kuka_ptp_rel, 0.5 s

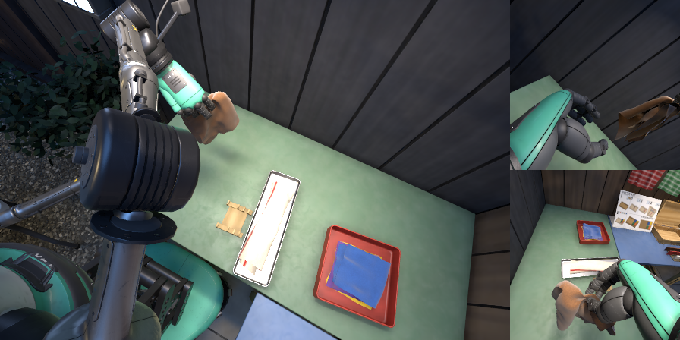R joints 126 -7 -127 60 115 -105 173, 544 -41 1101, 34 -8 -94, -42 -90 -8, 0, tips 15 41 123, 24 54 125, 6 53 124, -10 43 56, -22 41 51. L joints -8 30 -22 118 -51 -9 163, 475 76 949, 49 -87 0, -87 -49 1, 37, tips 15 -21 124, 21 -72 126, 4 -73 125, -13 -74 122, -28 -76 109. Torso joints 286. Base. Camera 238 -305 1560, 41 15 -90, 45 -89 5

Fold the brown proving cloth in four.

R: PTP_REL {A1 -1.37, A2 -3.00, A3 0.77, A4 -4.00, A5 0.02, A6 -1.43, A7 -0.22}
L: PTP_REL {A1 -1.68, A2 -17.38, A3 0.96, A4 -3.69, A5 -10.83, A6 -2.65, A7 -4.16}
